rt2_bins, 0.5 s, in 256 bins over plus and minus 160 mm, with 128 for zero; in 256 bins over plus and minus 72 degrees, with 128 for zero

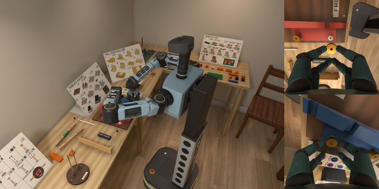R 489 -69 52, 15 -21 -97, 80 59 0, 33, tips 19 -25 131, 19 25 131, -19 25 131, -19 -25 131. L 399 229 141, -1 0 -100, -97 -26 1, 19, tips 19 17 130, 19 -18 130, -19 -3 131, -19 6 131. Base. Camera -347 1004 1212, 44 -63 -64, -82 -58 1

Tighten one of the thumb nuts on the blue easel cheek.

0 128 128 128 128 128 130 179 128 128 128 128 128 128 128 128 128 128 128 128 128 128 128 128 128 128 245 128 128 128 128 128 128 128 128 128 128 128 128 128 128 128
